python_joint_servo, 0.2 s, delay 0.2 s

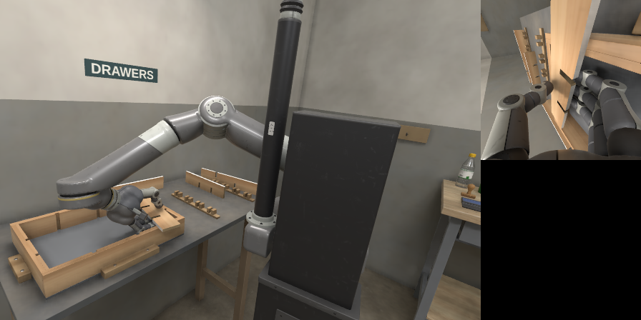R joints -99 64 44 77 -128 143 -70, -86 535 75, 84 -1 -54, -53 17 -83, 27, tips 0 -27 176, 30 24 178, 0 24 178, -30 24 178. Torso joints 733. Base. Camera -656 -46 499, 87 42 -27, 46 -88 10
arm.servo_j([-1.730, 1.120, 0.772, 1.350, -2.233, 2.493, -1.229])
arm.gripper.move(0.027)
arm.move_thumb(0.000, -0.027, 0.176)
arm.move_index(0.030, 0.024, 0.178)
arm.move_middle(0.000, 0.024, 0.178)
arm.move_ring(-0.030, 0.024, 0.178)
torso.move(0.733)
base.move(0.000, 0.000, 0.000)

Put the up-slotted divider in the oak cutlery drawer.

arm.servo_j([-1.740, 1.093, 0.755, 1.353, -2.220, 2.502, -1.251])
arm.gripper.move(0.010)
arm.move_thumb(0.000, -0.019, 0.176)
arm.move_index(0.030, 0.016, 0.178)
arm.move_middle(0.000, 0.014, 0.178)
arm.move_ring(-0.030, 0.022, 0.178)
